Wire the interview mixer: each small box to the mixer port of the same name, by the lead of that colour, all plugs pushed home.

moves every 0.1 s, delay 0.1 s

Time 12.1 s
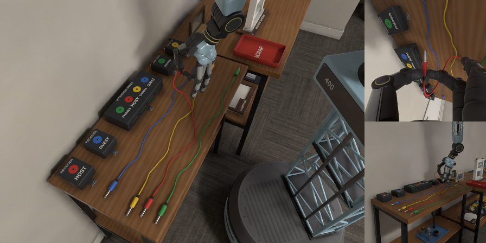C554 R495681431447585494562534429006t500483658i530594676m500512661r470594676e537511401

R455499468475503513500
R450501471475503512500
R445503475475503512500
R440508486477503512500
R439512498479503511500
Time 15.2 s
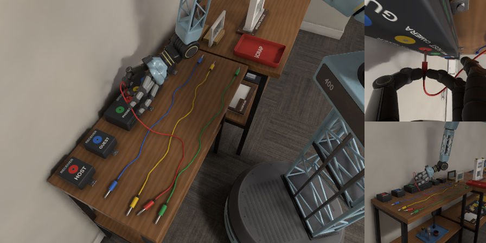C554 R448692421421543456550502413005t500483659i530594677m500512662r470594677e529551431

R500504500
R500504500
hold
hold
hold
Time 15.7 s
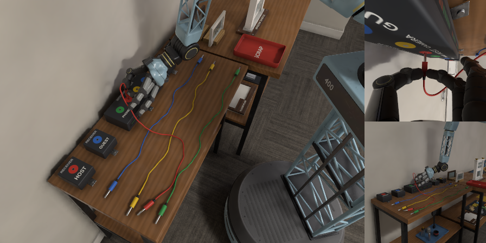C554 R448693421421543456550502413005t500483659i530594677m500512662r470594677e529553432

R501502500
R500505500
R500506500
R500505500
Rt500516489m500474482
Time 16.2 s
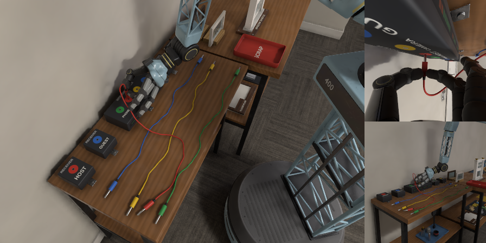C554 R447695421421542456550502413005t500483659i530594677m500512662r470594677e528554432

Rt500519488m500471479
Rt500521486m500468475
Rt500523484m500465472
Rt500524483i500501499m500464470r500501499
R501501500t500518488i500509496m500472479r500509496
R502500500t500506494i500520489m500490491r500517491
Rt500497498i500519489m500505497r500522487
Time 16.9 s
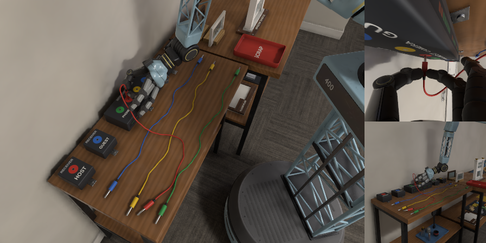C554 R448695421421543456550502413005t500483659i530600674m500512662r470600674e528554432

R501499500t500496499i500518488m500507498r500518488
R500494500t500496499i500514489m500508499r500514489
R499489500t500498500m500504501r500508493
R494488498
R490489495i500504496r500504496
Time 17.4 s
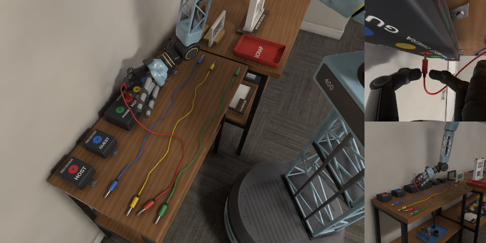C554 R448692421421543456550502413016t500480658i530622660m500519660r470622660e529551431

R491493495m500499500
Rr500504496
hold
hold
R499501500t500502500i500503497m500498500r500503497
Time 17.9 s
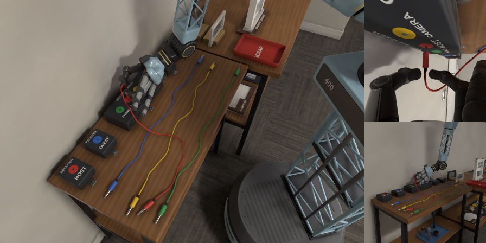C554 R445690419421543456550502413015t500479658i530622659m500518660r470622660e528550430

Rt500505500m500495500
Rm500495500
Rt500504500m500495500
R500501499t500504500m500495500
R500502499m500495500
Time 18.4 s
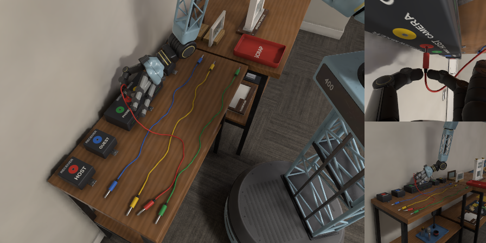C554 R445690419421543456550502413005t500484658i530621660m500512660r470621660e528551430

R500506500t500504500m500495500
R500509500t500503498i500503497m500494497r500503497
R500512500t500511493i500500499m500481488r500500499
R501513500t500519487i500497503m500470477r500497502
R502515500t500522484i500494504m500466471r500495504
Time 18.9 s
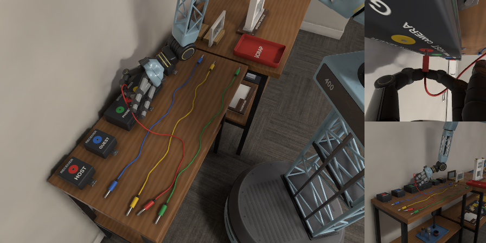C554 R444694419421542455550502413000t500488656i530618663m500507659r470616664e527554430

R503517501t500521486i500494504m500467473r500495504
R504517502i500492505m500468475r500497502
Ri500492505r500497502
R507511502i500492505m500470475
Rt500520487i500492505r500496502
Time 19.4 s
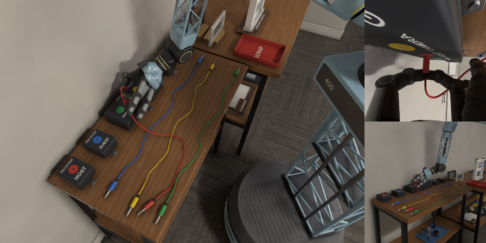C554 R443696419421543455550502414000t500490655i530608670m500505658r470610669e526556429

Ri500492505m500469474
Ri500493503r500496502
Ri500496502r500494503
Rt500521486i500497501m500468473r500494503
Ri500497501r500494503
